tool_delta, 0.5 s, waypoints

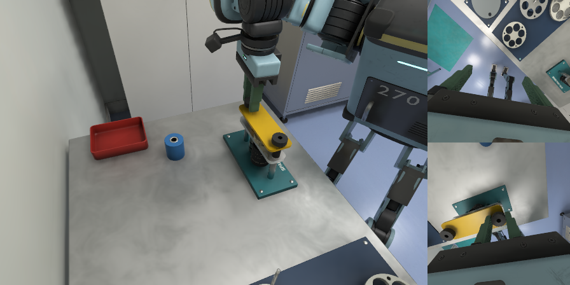R 84 359 488, 0 100 0, -25 0 97, 29. L 366 274 159, 0 100 0, -78 0 63, 110. Base. Camera 491, 0 71 71, 100 -1 0

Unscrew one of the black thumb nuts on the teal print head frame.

R500500500500500365471 L500500500 B500500500
